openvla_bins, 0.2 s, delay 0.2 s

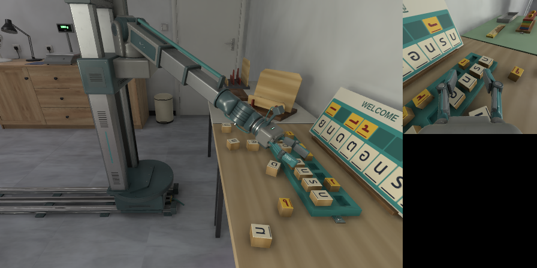R 286 68 613, 63 61 -49, -76 33 -56, 56. Base. Camera 421, 1 -89 -46

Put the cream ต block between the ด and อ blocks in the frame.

115 126 137 139 105 136 149 128 128 128
